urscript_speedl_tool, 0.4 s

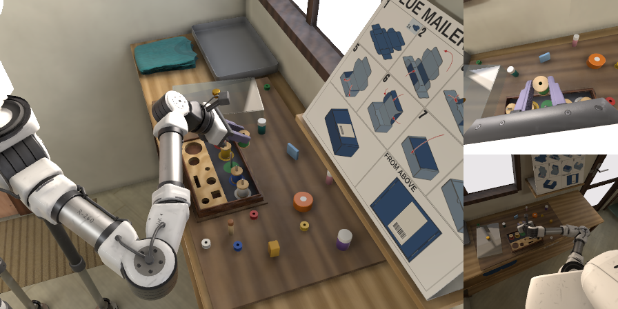R 5 740 805, 71 64 30, 39 1 -92, 29. Base. Camera 877, -2 71 70, 100 3 0

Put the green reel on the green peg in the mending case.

speedl(in_tool([-0.069, -0.005, -0.038, -0.15, 0.00, 0.13]), a=5)
rq_move(200)
set_base([0.000, 0.000, 0.000])
